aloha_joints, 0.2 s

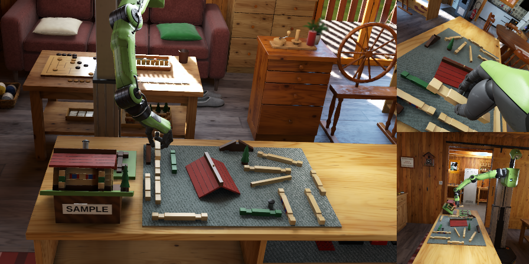R joints -56 69 39 56 72, 105 -671 169, -2 11 -99, 100 1 -2, 13, tips 15 32 124, 24 61 125, 7 61 125, -10 42 56. Torso joints 891. Base. Camera 50 -2123 1036, 11 87 -49, 99 -9 8
[-0.975, 1.204, 0.689, 0.984, 1.264, 0.14, 0.015, 0.032, 0.124, 0.024, 0.061, 0.125, 0.007, 0.061, 0.125, -0.010, 0.042, 0.056, 0.891, 0.000, 0.000, 0.000]

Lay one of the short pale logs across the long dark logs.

[-1.012, 1.121, 0.743, 0.969, 1.180, 0.00, 0.016, 0.045, 0.121, 0.023, 0.055, 0.123, 0.006, 0.055, 0.123, -0.010, 0.042, 0.057, 0.891, 0.000, 0.000, 0.000]
